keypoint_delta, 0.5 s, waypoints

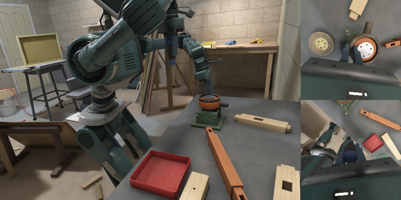R 75 99 788, 0 100 0, 49 0 -87, 28. L 268 329 927, 28 95 -13, -48 2 -88, 12. Base. Camera 1227, -3 34 94, 100 10 0

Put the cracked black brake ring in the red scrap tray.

R500500500513499476486500524 L500495500503499505497500495 B500500500
